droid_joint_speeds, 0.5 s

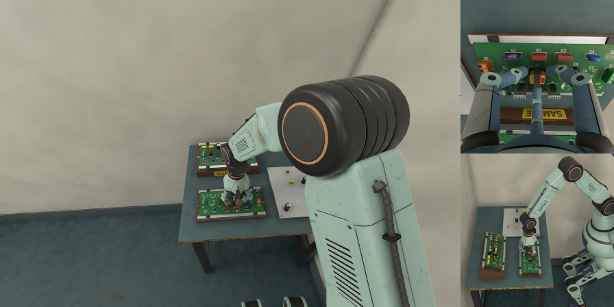R joints -19 29 107 -6 38 -37, 421 154 40, -3 -2 -100, 49 87 -3, 36, tips 0 -26 147, 23 13 147, -22 12 146. Torso joints 231. Base. Camera 55 204 685, 68 -5 -73, -7 -100 0

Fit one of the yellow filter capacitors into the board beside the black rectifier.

[0.01, -0.07, 0.00, 0.01, 0.07, -0.02, 0.74, 0.000, 0.000, 0.000, 0.000, 0.000, 0.000, 0.000, 0.000, 0.000, 0.000, 0.000, 0.000, 0.000]
